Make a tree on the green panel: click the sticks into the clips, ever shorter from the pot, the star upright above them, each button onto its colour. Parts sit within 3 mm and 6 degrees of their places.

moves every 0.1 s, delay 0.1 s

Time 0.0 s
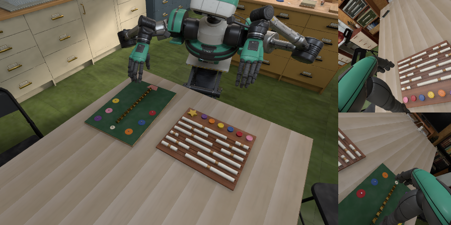C544 R470633454500600500468500405096t515488623i521606624m504606625r487607622l472604602e439629538 L571608420499600500531500595096t515512623i521394624m504394625r487393622l472396602e652601459

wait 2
Ri501500500r500489501l500498501
Ri502500500m501500500r500458494l502476507
Rm502500500r502437467l506446496
Rm502500500r503449447l507439468
Ri501500500r502476456l505461455
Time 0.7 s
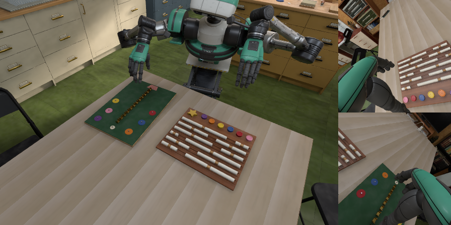C544 R470633454500600500468500405096t515488623i523605624m505606625r488563614l474577609e439629538 L571608420500600500531500595096t515512623i521394624m504394625r487393622l472396602e652601459

Rl501489465
Rr500500496l500501484
Ri500498501r500501495
Rt500506501i500491501m500494500r500501496l501500496 L507500501500499500500
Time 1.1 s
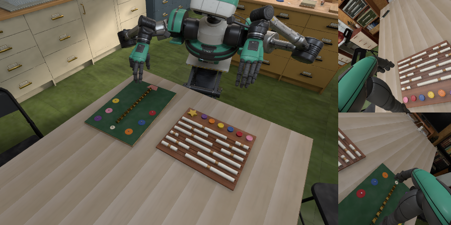C544 R470633454500600500468500405096t515488623i524605624m506606625r490539570l478539563e439629538 L571608420500600500531500595096t515512623i521394624m504394625r487393622l472396602e652601459

Rt500511501i500486501m500488500 L517500502500498500500
Rt500511501i500488500m500488500 L529499502500497500500
Rt500512500i500490500m500488500 L538499503500496500500
Rt500513500i500489500m500488500 L545499503500495500500
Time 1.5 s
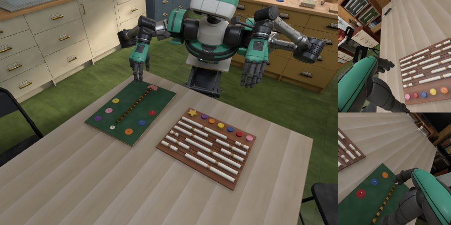C544 R470633454500600500468500405081t515498624i524592626m506596625r490540566l479539559e439629538 L578608420500600500529500596096t515512623i521394624m504394625r487393622l472396602e657603462

Rt500513500i500489500m500488500 L549500504500495500500
Rt500513500i500489500m500488500 L551499504500495500500
Rt500511500i500488500m500488500 L551499504501495500500
Rt500510500i500488500m500488500 L547499504501495500500
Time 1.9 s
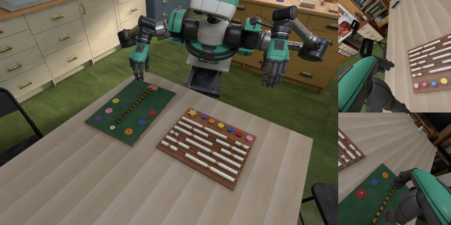C544 R470633454500600500468500405053t515513624i524579626m506581625r490540566l479539559e439629538 L598608421499600499521501598096t515512623i521394624m504394625r487393622l472396602e670607474

Rt500509500m500488500 L543500503500495499500
Rt500509500i500494500m500495500 L535500502500496499500
Rt500503500i500496500m500495500 L526500502
Rt500503500 L516499501500498500500
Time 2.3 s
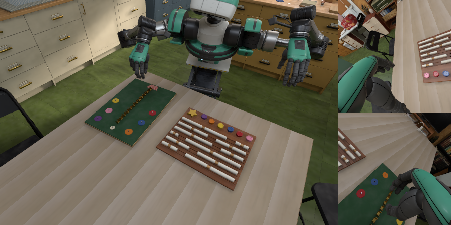C544 R470633454500600500468500405028t515524624i524567626m506567625r490540566l479539559e439629538 L616608423499600500515500599096t515512623i521394624m504394625r487393622l472396602e678609485

Rt500501500m500499500 L507499501
Rt501510498i500495498m500496498r500500498l500500499
Rt500502500i500500499m500499500r501500500l500500501
Rt500505499i500498499m500497499r500500499l501500500
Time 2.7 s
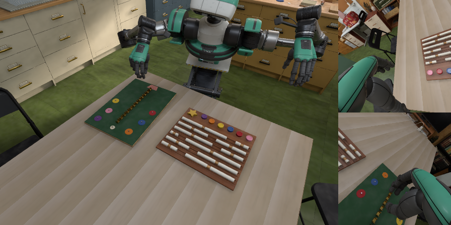C544 R470633454500600500468500405021t515528624i524563625m506565625r490540566l479539559e439629538 L620608423499600500513500599096t515512623i521394624m504394625r487393622l472396602e680610488

Rt499497501i500503501m500501501r500500501l500500501 B502505502
B506517506
R502499499t500498501 L502501498 B511532512
B515543516
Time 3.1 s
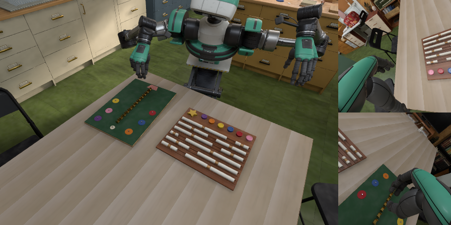C544 R472633452500600500469500405019t515530624i524564625m506564625r490540566l479539560e442629535 L622607423500600499512501599096t515512623i521394624m504394625r487393622l472396602e683610487

B517546517
B515542515
B511530512
B505515506
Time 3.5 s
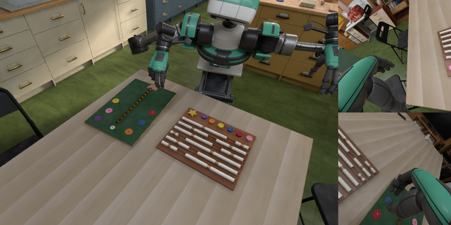C544 R495633434499600501473500404020t515529625i524564625m506564625r490540566l478539560e458629517 L646609412499600500508500600096t515512623i521394624m504394625r487393622l472396602e701610481

hold
hold
hold
hold
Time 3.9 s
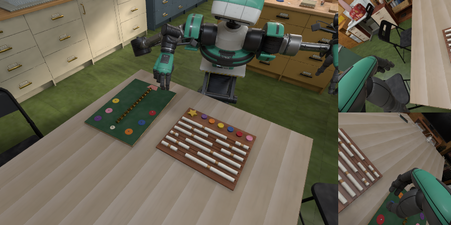C544 R498633432500600500474500403020t515529625i524564625m506564625r490540566l478539560e462628514 L649608411499600500507500600096t515512623i521394624m504394625r487393622l472396602e705610480

hold
hold
hold
hold
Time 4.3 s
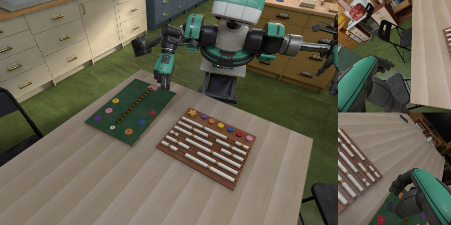C544 R499633432499600500474500403020t515529625i524564625m506564625r490540566l478539560e462629514 L650608411499600500506500600096t515512623i521394624m504394625r487393622l472396602e705610480

hold
hold
hold
R503501499500500498500
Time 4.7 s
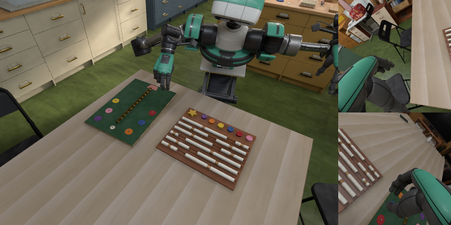C544 R499633432500600500474500403020t515529625i524564625m506564625r490540566l478539560e462629514 L650608411499600500507500600096t515512623i521394624m504394625r487393622l472396602e705610480

R509503497500500494500
R516505495500499490500e501501499
R524507494500499486500e501501499
R531507493501500481500e501502497
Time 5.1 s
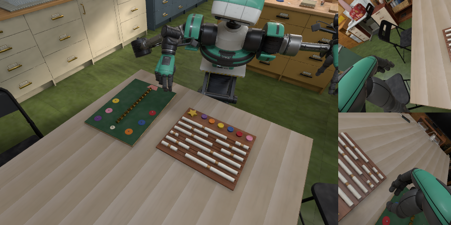C544 R502634431507600500475502403020t515529625i524564625m506564625r490540566l478539560e462629513 L650608411499600500507500600096t515512623i521394624m504394625r487393622l472396602e705610480

R538508492502500475500e502505495
R544506491504501470500e503506495
R548503492506503466500e503506495
R552497493509505461500e503506495
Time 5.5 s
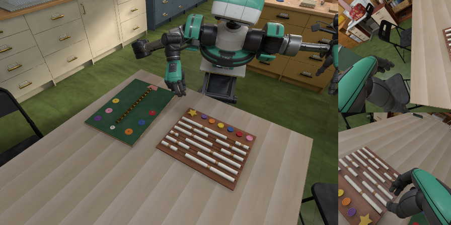C544 R519637427540591503477514404020t515529625i524564625m506564625r490540566l478539560e463631511 L650608411499600500507500600096t515512623i521394624m504394625r487393622l472396602e705610479

R554493494513507456500e504508495
R552485492517510452500e505508495
R547479489522513449500e505509494
R539475484528514446500e506511493
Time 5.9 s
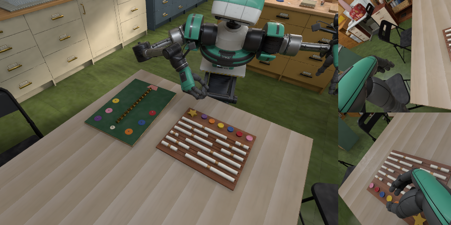C544 R543633424586550509485543411020t515529625i524564625m506564625r490540566l478539560e465634509 L650608411499600500507500600096t515512623i521394624m504394625r487393622l472396602e705610480

R528473477534516443500e506511493
R515473468540518441500e507511493
R502478460545519440500e508512492
R492484453549519439500e509511491
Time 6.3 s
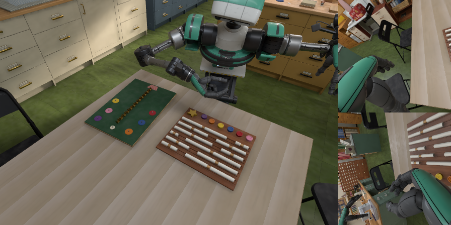C544 R557619414595471490519579442020t515529625i524564625m506564625r490540566l478539560e468638505 L650608411499600500507500600096t515512623i521394624m504394625r487393622l472396602e705610480

R484491450551518439500e510510489
R480498451550515439500e511509488
R480505456549513440500e511507487
R483512461548511441500
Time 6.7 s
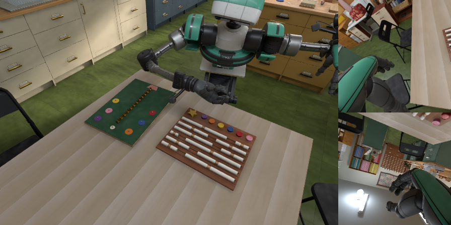C544 R549613391537436433578561484020t515529625i524564625m506564625r490540566l478539560e472642500 L650608411499600500507500600096t515512623i521394624m504394625r487393622l472396602e705610480

R487518466546509441500
R492526471544509441500e514505484
R497534477544510442500e514504485
R502539484543511444500e514503485
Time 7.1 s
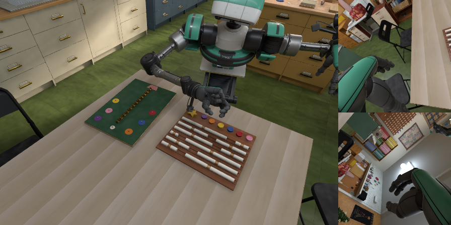C544 R541623375487486402599487488020t515529625i524564625m506564625r490540566l478539560e477644494 L650608411499600500507500600096t515512623i521394624m504394625r487393622l472396602e705610480

R507542490541513446500e514502485
R510544495540516450500e515500484
R511542500538520455500e515497483
R508537503535523463500e515494483
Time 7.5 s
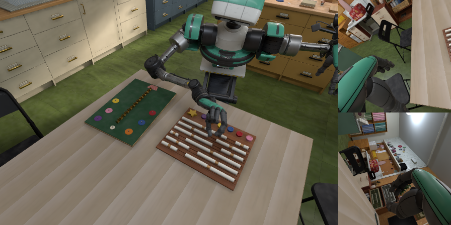C544 R543643371485556419560439448020t515529625i524564625m506564625r490540566l478539560e483645488 L650608411499600500507500600096t515512623i521394624m504394625r487393622l472396602e705610480

R504530505530524472500e514491483
R499523507525525480500e513488484
R496518508521525486500e513488485
R494513510518524490500e512487486
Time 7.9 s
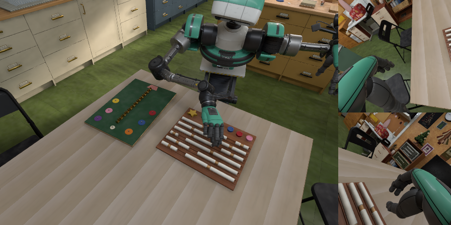C544 R545658374496589455508455411020t515529625i524564625m506564625r490540566l478539560e489641481 L650608411499600500507500600096t515512623i521394624m504394625r487393622l472396602e705610480

R494509511516522493500e511487487
R494506511514521495500e511488488
R495504511511519497500e510489490
R495503511509517498500e509490492
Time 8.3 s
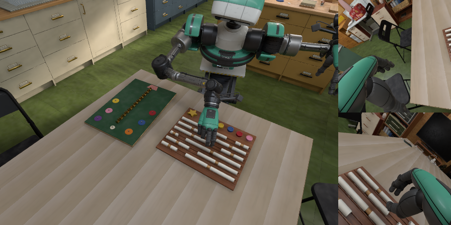C544 R543663379497597478472478407020t515529625i524564625m506564625r490540566l478539560e494637476 L650608411499600500507500600096t515512623i521394624m504394625r487393622l472396602e705610480

R496501511508514499500e508492493
R496500509506512500500e507493494
R497500507505509500500e505495495
R498499505503507500500e504496497
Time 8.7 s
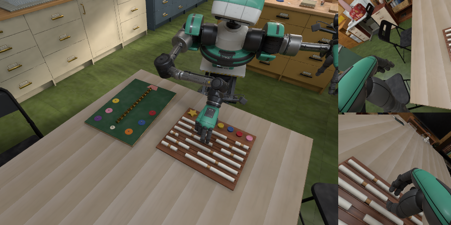C544 R541664384496599489452488413020t515529625i524564625m506564625r490540566l478539560e497633473 L650608411499600500507500600096t515512623i521394624m504394625r487393622l472396602e705610480

R499499504502504500500
hold
hold
hold
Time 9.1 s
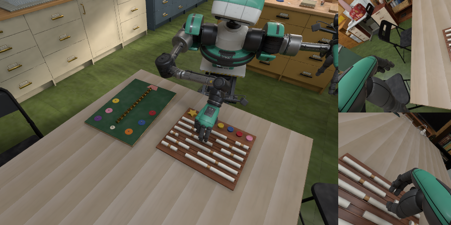C544 R540664386495600493446491416020t515529625i524564625m506564625r490540566l478539560e498632472 L650608411499600500507500600096t515512623i521394624m504394625r487393622l472396602e705610480

R502504498
R503508498
R505515497
R506520497
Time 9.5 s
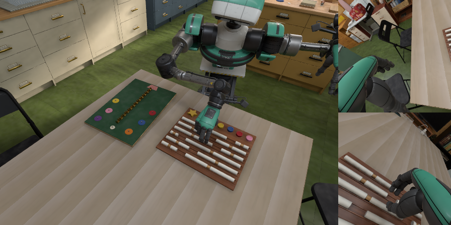C544 R541666385495600493446491416020t515529625i524564625m506564625r490540566l478539560e499633472 L650608411499600500507500600096t515512623i521394624m504394625r487393622l472396602e705610480

R504518498
R502512499
hold
R501502500
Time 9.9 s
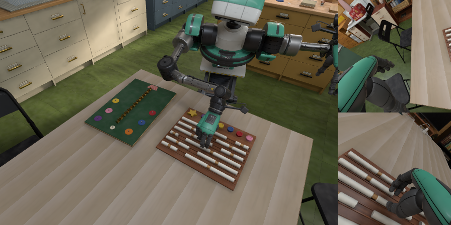C544 R542673384495600493446491416020t515529625i524564625m506564625r490540566l478539560e500636472 L650608411499600500507500600096t515512623i521394624m504394625r487393622l472396602e705610480

hold
hold
R500508500
R500516500
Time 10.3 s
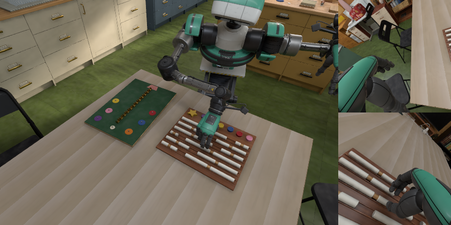C544 R543673384495600493446491416020t515529625i524564625m506564625r490540566l478539560e501636472 L650608411499600500507500600096t515512623i521394624m504394625r487393622l472396602e705610480

R500519500
R500516500e499504501
R500514500e499502501
R499510500
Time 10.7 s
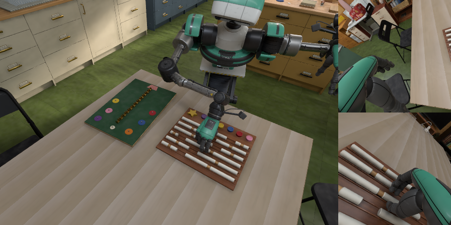C544 R543681384495600493446491416020t515529625i524564625m506564625r490540566l478539560e501639472 L650608411499600500507500600096t515512623i521394624m504394625r487393622l472396602e705610480

R500505500
hold
hold
hold
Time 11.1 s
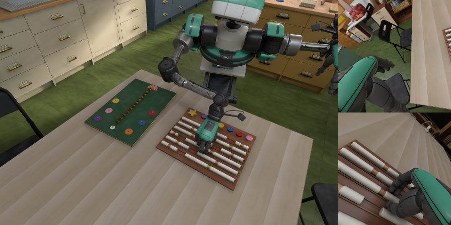C544 R543683384495600492446491416020t515530625i524564625m506564625r490540566l478539560e501639473 L650608411499600500507500600096t515512623i521394624m504394625r487393622l472396602e705610480

Rt500506500i500495500m500495500
hold
Rt500507500i500495500m500495500
Rt500508499i500495500m500495500
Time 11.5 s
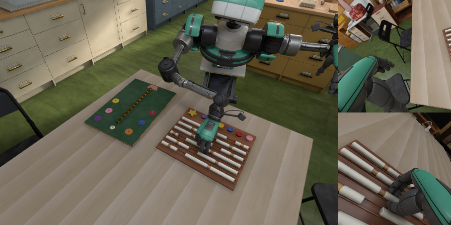C544 R543683384495600492446491416014t515532625i524561625m506560626r490540566l478539560e501639473 L650608411499600500507500600096t515512623i521394624m504394625r487393622l472396602e705610480

Rt500506498i500498499m500498499
Rt501511496i499496498m500496497r500500498l501500498
Rt502517494i499494497m500494496r500500497l501500497
Rt502518494
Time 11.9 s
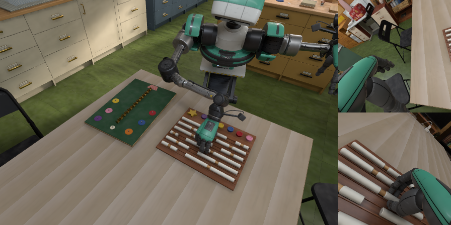C544 R543683384495600493446491416012t515533625i524559625m506559625r490540565l479539559e501639473 L650608411499600500507500600096t515512623i521394624m504394625r487393622l472396602e705610480

R499499500t502516495i499494498r500500497l501500497
R499496500r500500497
R500491500l501500498
R500486500r500500497l500500498
